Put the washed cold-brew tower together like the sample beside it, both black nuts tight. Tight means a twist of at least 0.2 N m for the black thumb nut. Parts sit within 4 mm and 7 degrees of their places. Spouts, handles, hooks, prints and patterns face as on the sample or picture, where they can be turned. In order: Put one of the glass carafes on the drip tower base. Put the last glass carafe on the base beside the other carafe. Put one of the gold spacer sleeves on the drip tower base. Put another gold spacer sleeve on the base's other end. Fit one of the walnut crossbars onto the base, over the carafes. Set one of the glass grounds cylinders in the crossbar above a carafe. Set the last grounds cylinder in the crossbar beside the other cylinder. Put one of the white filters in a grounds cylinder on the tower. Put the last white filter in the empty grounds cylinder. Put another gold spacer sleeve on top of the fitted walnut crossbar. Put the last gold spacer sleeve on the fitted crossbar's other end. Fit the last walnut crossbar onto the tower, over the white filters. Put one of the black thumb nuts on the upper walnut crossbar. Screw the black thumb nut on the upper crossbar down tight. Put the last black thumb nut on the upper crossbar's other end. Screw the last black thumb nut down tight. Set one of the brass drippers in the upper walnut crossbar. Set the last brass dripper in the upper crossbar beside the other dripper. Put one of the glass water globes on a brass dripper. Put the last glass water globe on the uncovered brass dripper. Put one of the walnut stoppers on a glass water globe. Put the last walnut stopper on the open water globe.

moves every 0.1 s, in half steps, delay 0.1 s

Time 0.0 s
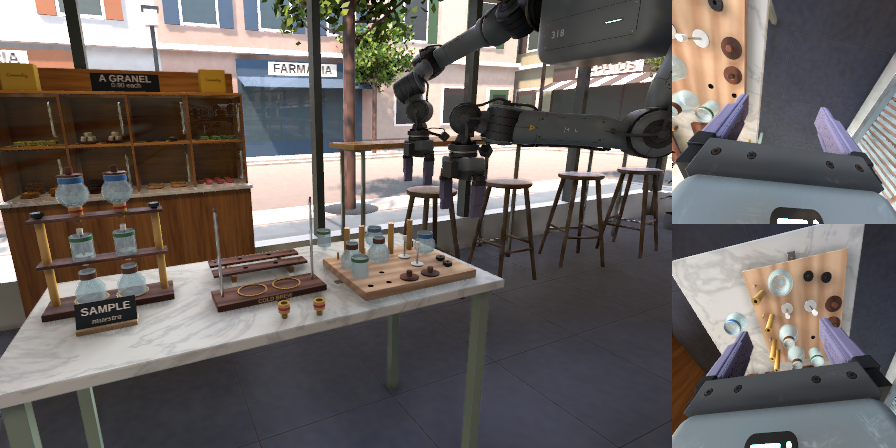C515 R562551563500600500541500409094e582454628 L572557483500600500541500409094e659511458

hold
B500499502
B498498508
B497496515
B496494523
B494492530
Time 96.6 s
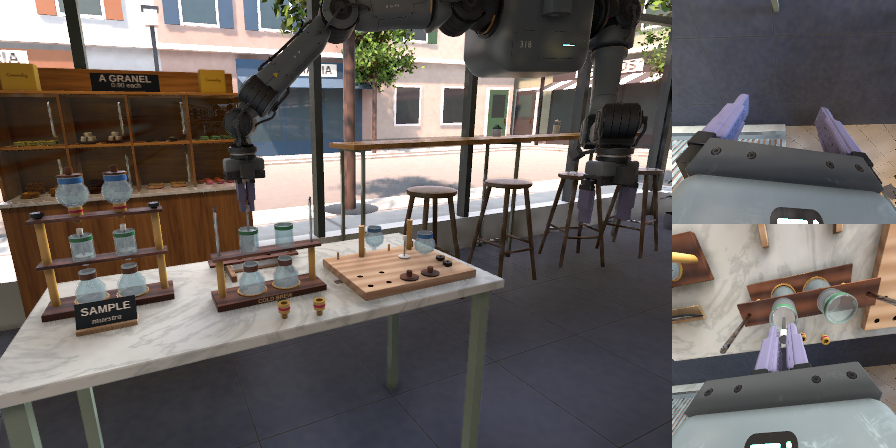C515 R440560498500600500590500543012e500442521 L649560466500600500598500521094e691514546

R500546500
R498536501
R500524500
R500512500
hold
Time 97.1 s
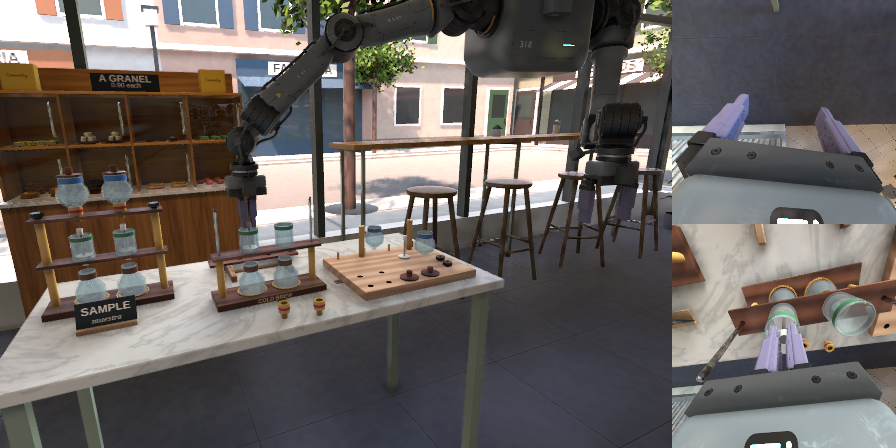C515 R440569498500600500590500543012e503452520 L649560466500600500598500521094e691514546

hold
R500500500500500500514
hold
hold
hold
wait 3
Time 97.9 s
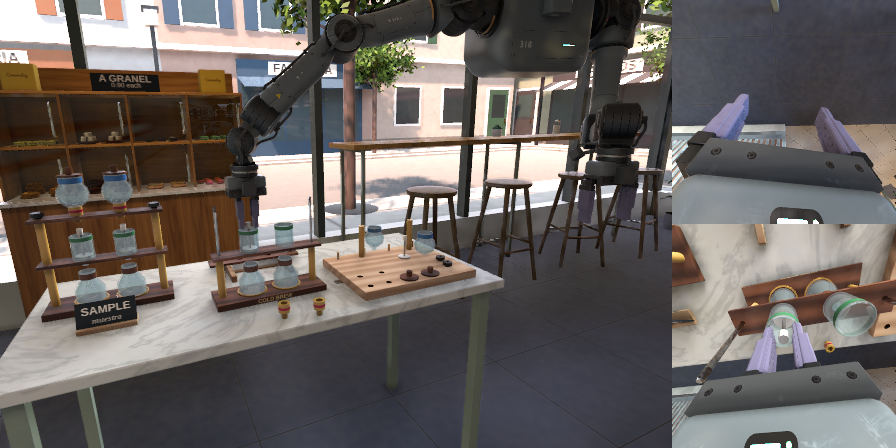C515 R440569498500600500590500543026e503452520 L649560466500600500598500521094e691514546

hold
R500476500500500500504
R500452500
R500448506
R511464515
R532484543
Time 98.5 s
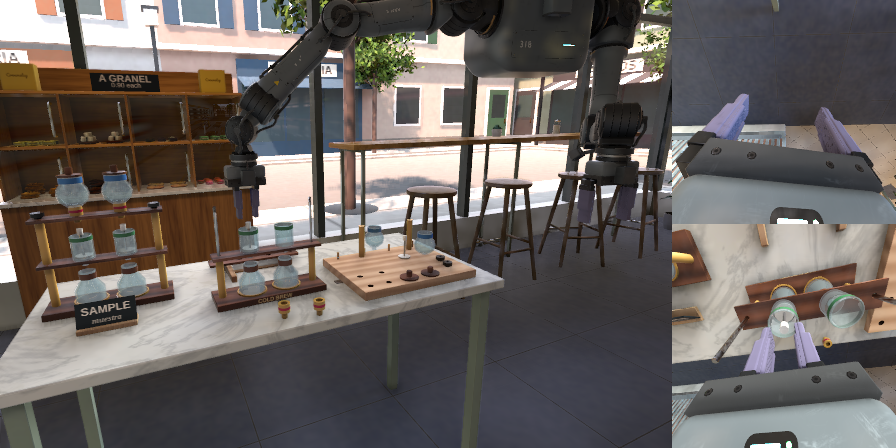C515 R440561499499600500590501543030e500442521 L649560466500600500598500521094e691514546

R551498570
R562510586
R567516588
R573520582
R580520576
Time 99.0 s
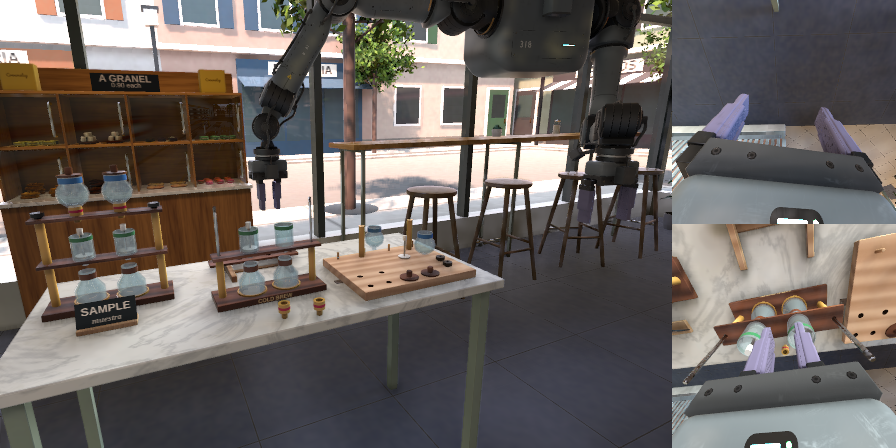C515 R456561519499600500590501543030e499426525 L649560466500600500598500521094e691514546

R586522568
R590522560
R595522552
R599522545
R602522540
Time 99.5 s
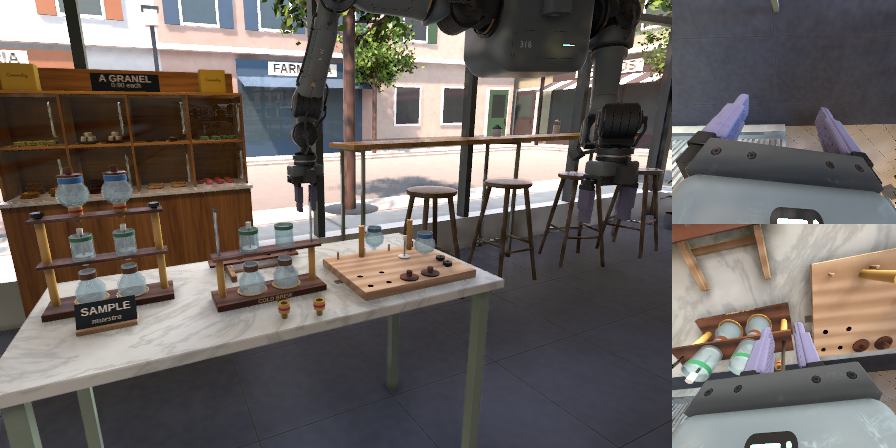C515 R481567536499600500590501543030e499424525 L649560466500600500598500521094e691514546

R603522537
R604522533
R604522531
R604522531
R606522532
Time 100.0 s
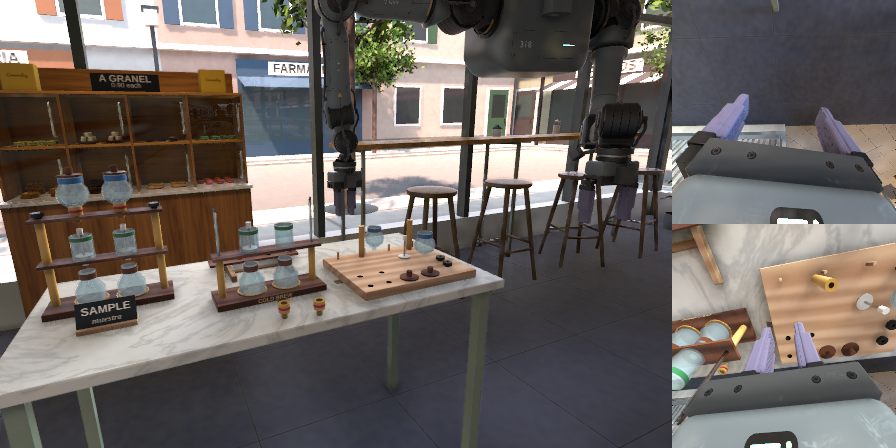C515 R510573545500600500590500543030e499432525 L649560466500600500598500521094e691514546

R606522532
R606522530
R603520529
R601522530e513576502
R592528526e518580499
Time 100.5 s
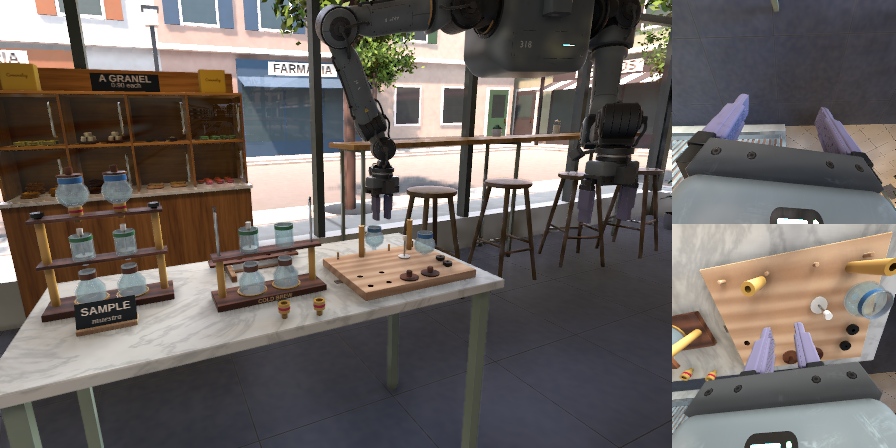C515 R539579554500600500590500543030e501450526 L649560466500600500598500521094e691514546

R575534521
R544538514
R517538507
R504524499
hold
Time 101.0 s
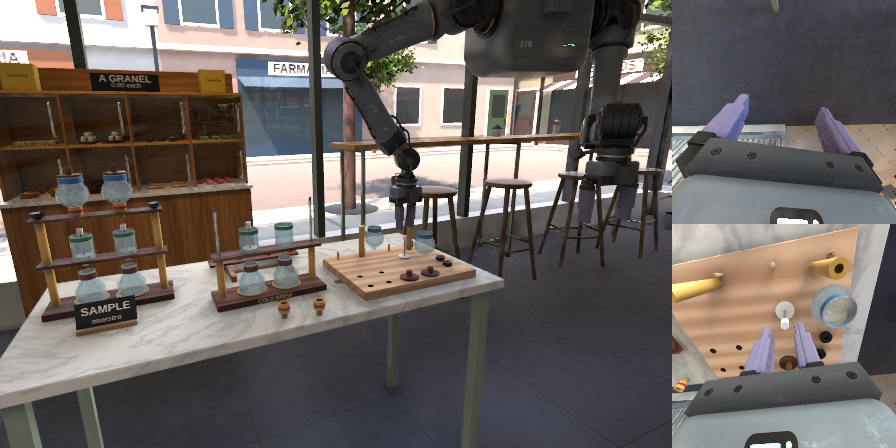C515 R553588557500600500590500543030e505465527 L649560466500600500598500521094e691513546

hold
R498500501
hold
hold
R501516502
R501532502
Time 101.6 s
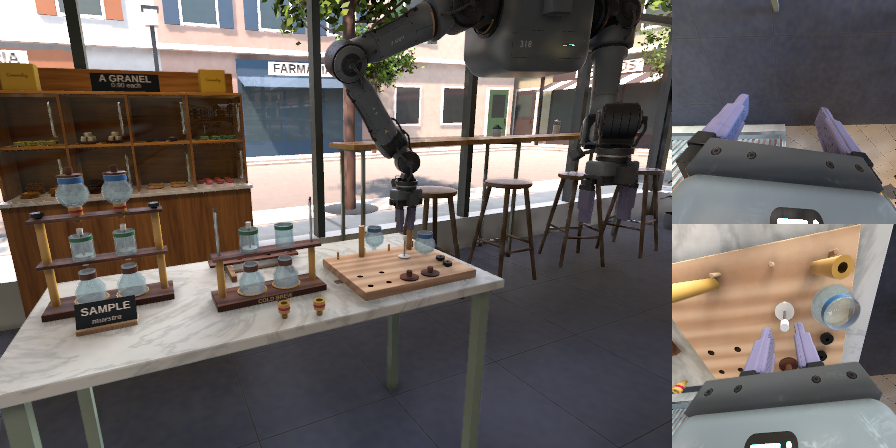C515 R552589557500600500590500543030e505465527 L649560466500600500598500521094e691513546

R502534501
R500528500500500500478
R500518500
R500508500
hold
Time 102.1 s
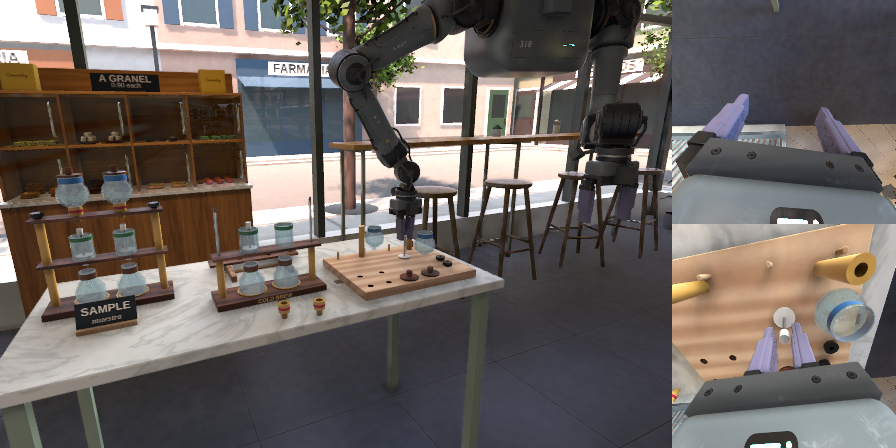C515 R553596558500600500590500544016e508470527 L649560466500600500598500521094e691513546

hold
hold
R500500500500500500495
R500500500500500500504
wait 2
R500478500
R498452499
R489430499
R482418495
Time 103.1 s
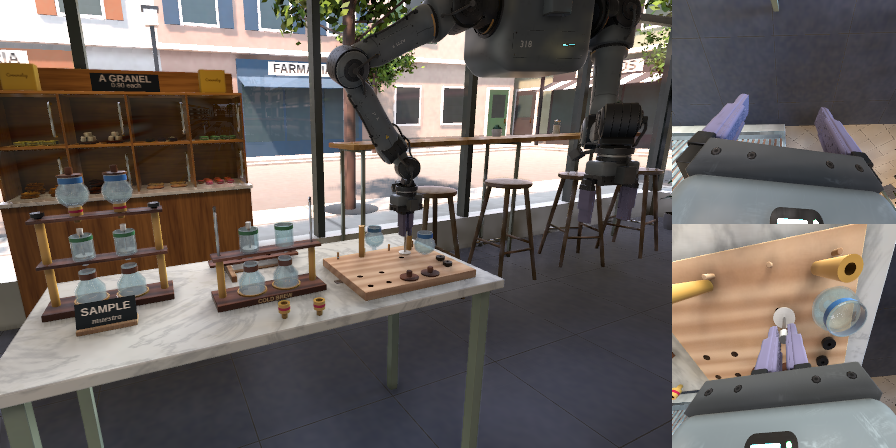C515 R552589557500600500590500544012e504463527 L649560466500600500598500521094e691513546

R457418490
R434422483
R418430479
R411438477
R408446478
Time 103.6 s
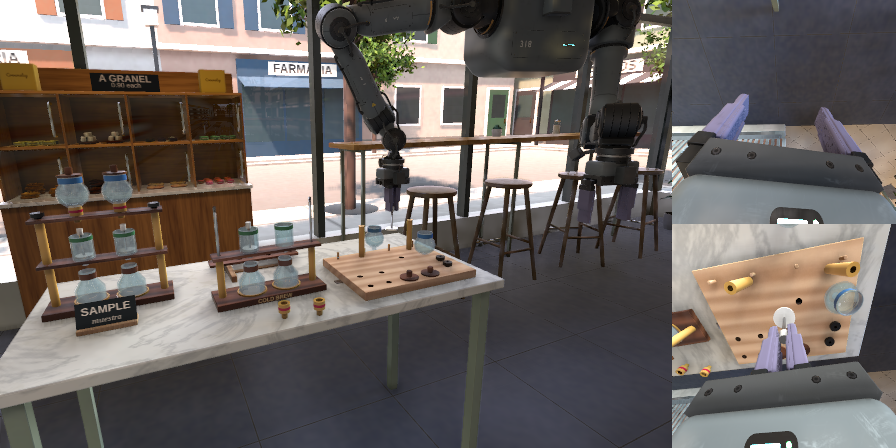C515 R536568553500600500590500544012e499434526 L649560466500600500598500521094e691513546

R405450477
R403452475e509410508
R403454475
R402454474
R404452473
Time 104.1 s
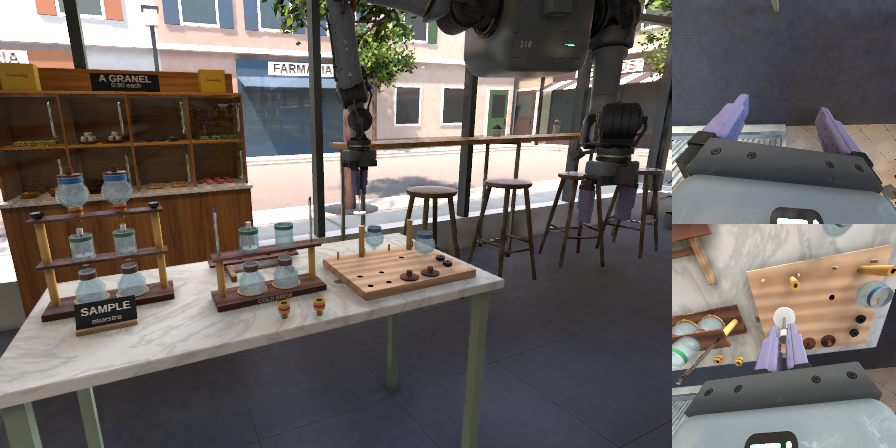C515 R510554547500600500590500544012e501410527 L649560466500600500598500521094e691514546

R407452468
R409452463
R411454456
R413454449
R421454440
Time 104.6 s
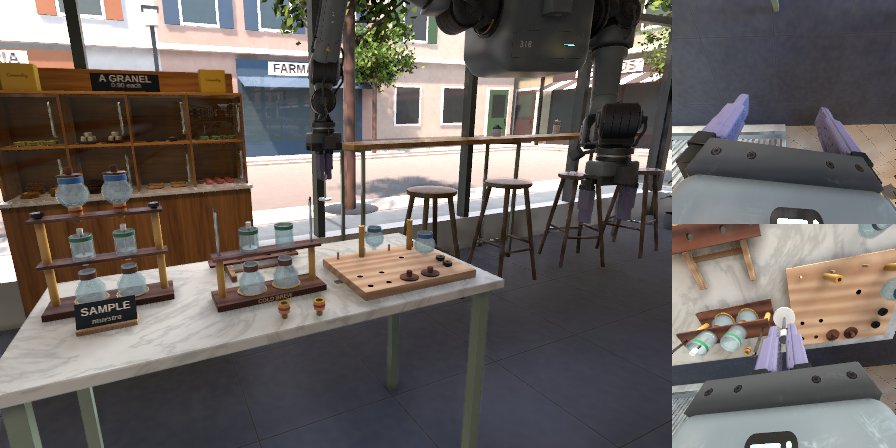C515 R487542538500600500590500544012e505400527 L649560466500600500598500521094e691514546

R427454432
R436462421
R445474414
R455506422
R464540438
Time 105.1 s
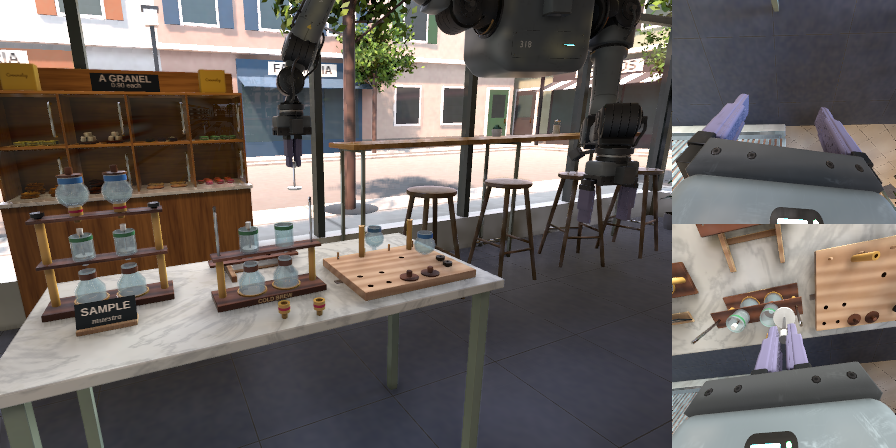C515 R466531516500600500590500544012e506398525 L649560466500600500598500521094e691514546

R478574461
R487590477
R495578491
R499552498
R500526500
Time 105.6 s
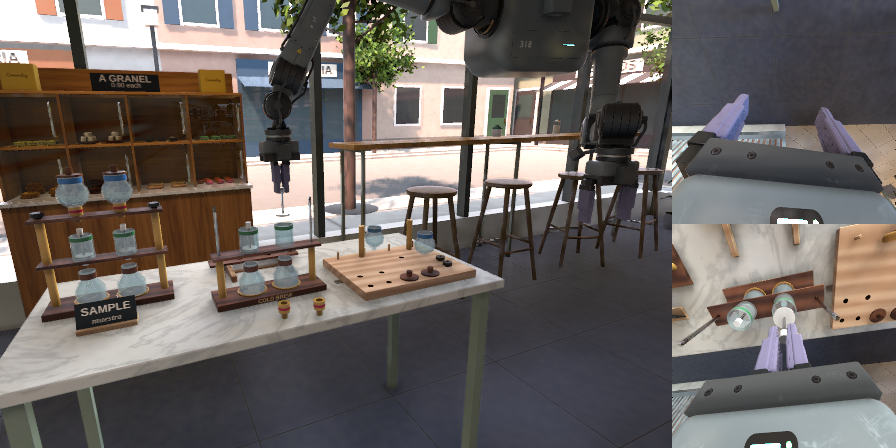C515 R461551509500600500590500543012e501416523 L649560466500600500598500521094e691514546

hold
hold
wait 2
R500502500
R500506500
R500512500
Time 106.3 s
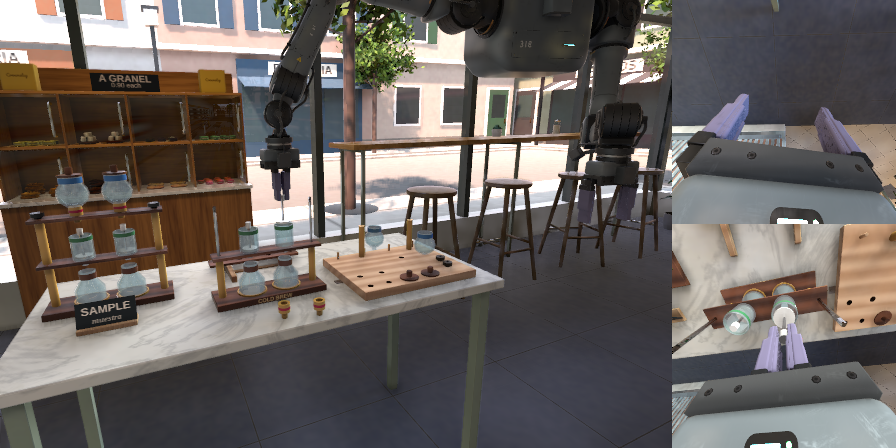C515 R461553508500600500590500544012e501418523 L649560466500600500598500521094e691514546

R500520500
R501534502
R501544502
R500546500
R500544500
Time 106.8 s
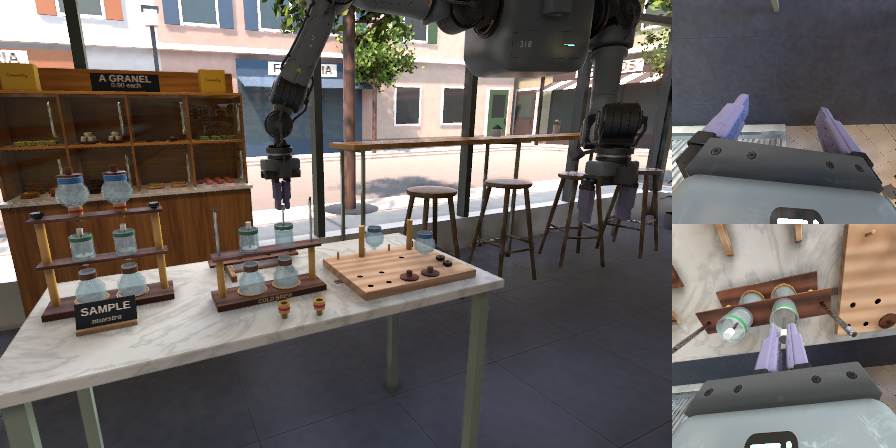C515 R461560509500600500590500544012e500424522 L649560466500600500598500521094e691514546

R500536500
R500524500
R499512498
hold
hold
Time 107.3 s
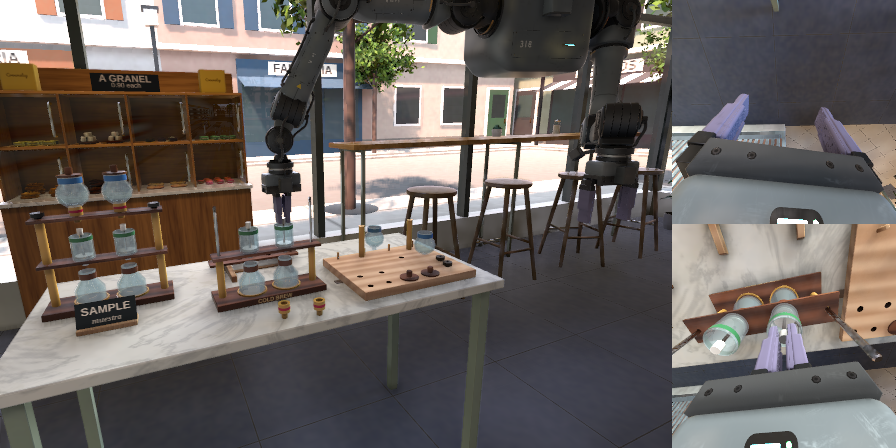C515 R461568509500600500590500544012e499432522 L649560466500600500598500521094e691513546

hold
R502502499500500500514
hold
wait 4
R498498501
hold
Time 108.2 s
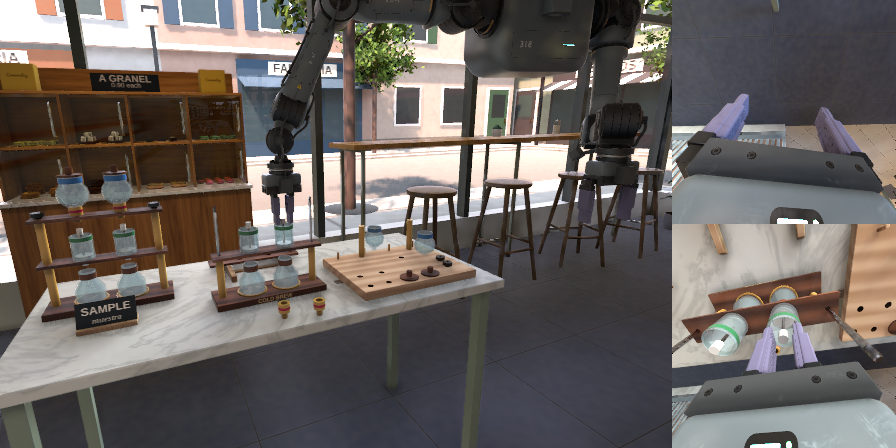C515 R461569509500600500590500544026e499432522 L649560466500600500598500521094e691514546

hold
hold
R500474500500500500510
R500444500500502500500
R502418506502504501500
R511404515507508502500
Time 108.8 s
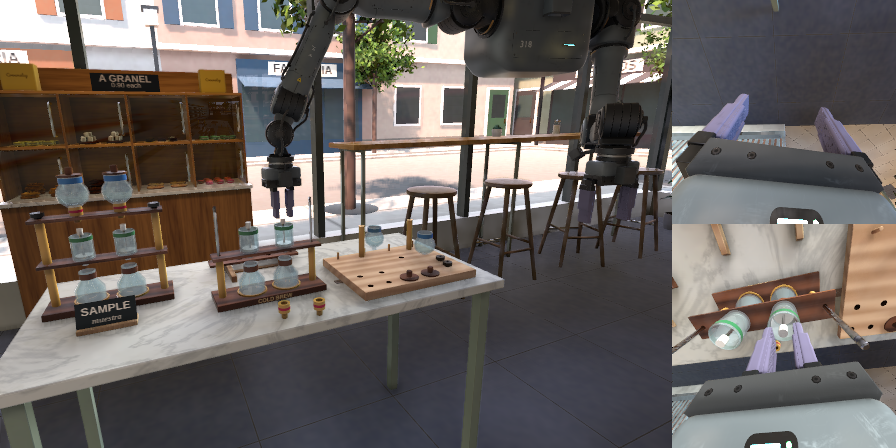C515 R461560509499600500590500543027e500421522 L649560466500600500598500521094e691514546

R529414535509512503500
R546434555509512503500
R562464573511514503500
R571490581511514503500
R571512583511512501500
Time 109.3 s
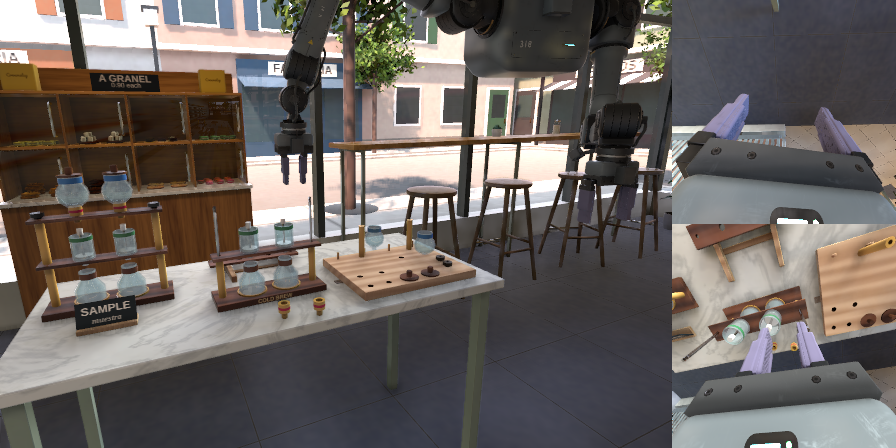C515 R473543523496599510595501532036e505402524 L649560466500600500598500521094e691514546

R571522581509512501500
R571528581509512501500
R571530581511510501500
R571532581509510501500
R570532579509512503500
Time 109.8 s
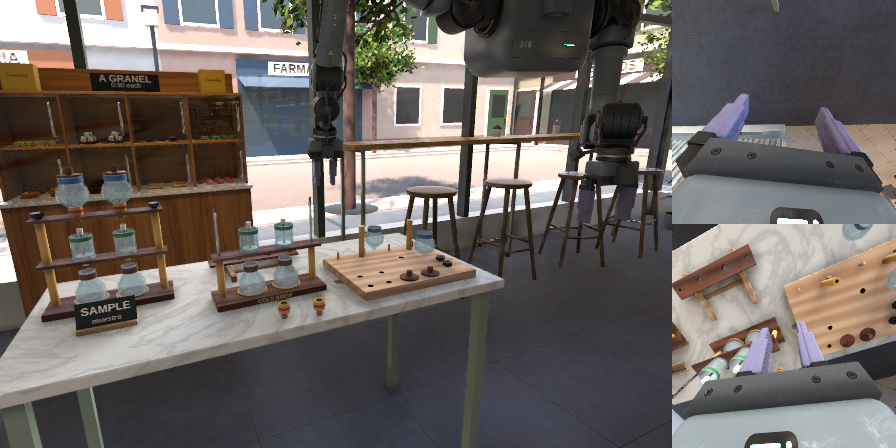C515 R493549545496598519598500522036e503407524 L649560466500600500598500521094e691514546

R573532576511512501500
R576532571509510501500
R581532567509510501500
R586532564511512501500
R590532556511512501500
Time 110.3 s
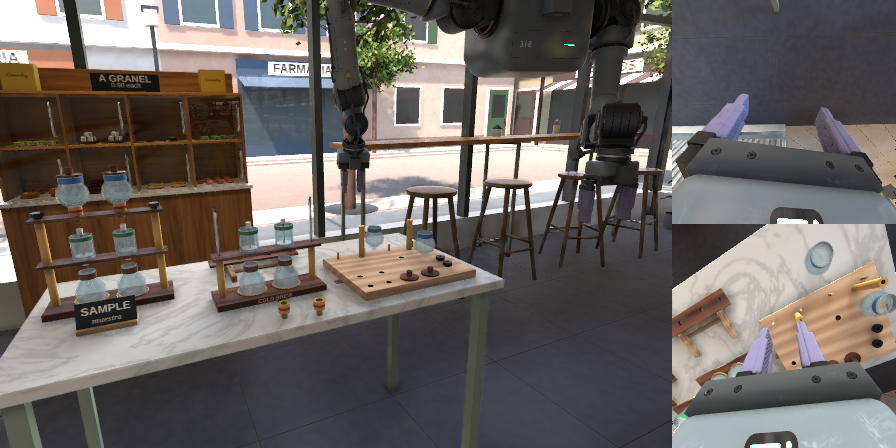C515 R512558563497596527599500512036e500418524 L649560466500600500598500521094e691514546

R593532551511512501500
R595530544510512499500
R597530537508512500500
R602530532509510501500
R602532525511510501500
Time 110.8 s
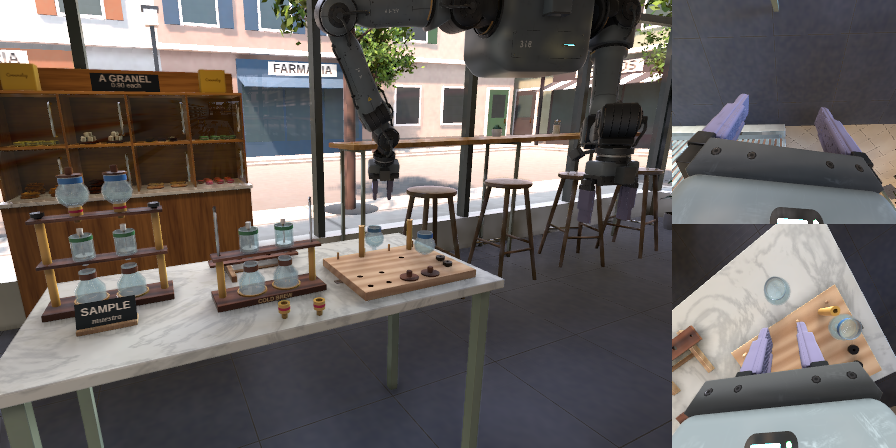C515 R541567577500593537600500499036e500444526 L649560466500600500598500521094e691514546

R591536518508510500500
R572540511506508498500
R544542507504504499500
R517540501
R502522499
